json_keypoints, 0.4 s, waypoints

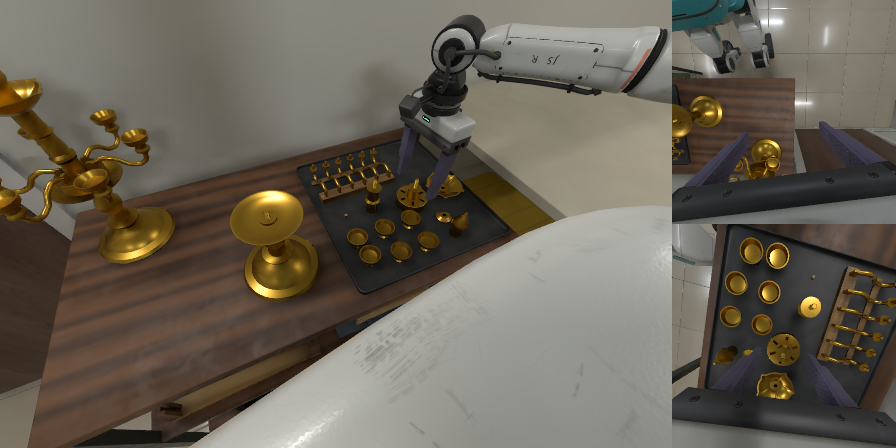R 413 -423 75, -1 0 -100, 100 -4 -1, 84. L 450 260 324, 0 0 -100, 0 100 0, 128. Base. Head -32 52. Camera 134 -40 476, 53 -33 -78, -53 -85 0
{"right": {"points": [413.7, -422.8, 195.2, 361.2, -421.3, 75.5, 464.7, -425.0, 74.8]}, "left": {"points": [449.6, 260.1, 443.7, 449.6, 334.1, 323.7, 449.9, 186.1, 323.7]}, "base": [0.0, 0.0, 0.000], "head": [-0.558, 0.900]}

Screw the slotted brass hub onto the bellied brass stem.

{"right": {"points": [412.2, -421.7, 146.7, 360.5, -421.1, 26.7, 464.0, -423.9, 26.7]}, "left": {"points": [449.8, 260.3, 443.6, 449.7, 334.2, 323.6, 450.0, 186.2, 323.6]}, "base": [0.1, 0.0, 0.000], "head": [-0.557, 0.900]}
